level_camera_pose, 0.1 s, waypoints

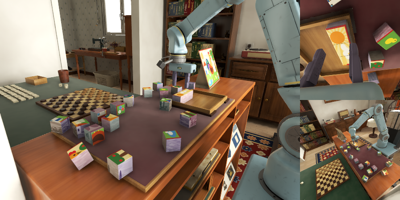R 111 204 770, -2 100 -2, -79 0 61, 46. Base. Camera 309, 0 34 94, 100 0 0
R528551443498600498421500561046 B500500500

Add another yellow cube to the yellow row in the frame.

R516550428498600498421500561046
